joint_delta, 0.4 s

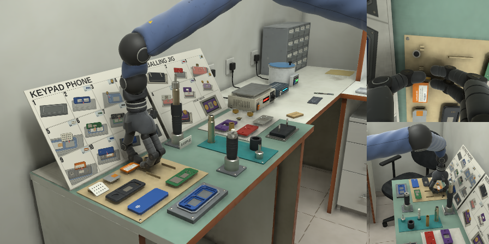R joints 109 27 -126 94 -63 17 -14, 817 -170 7, -4 0 -100, -98 20 4, 8, tips 0 -16 158, 15 14 159, -15 16 160. Torso joints 566. Camera 268 654 508, 41 -84 -35, -90 -43 -3

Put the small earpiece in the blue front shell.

R527502509539491508523498t500502499i500500500m500498499
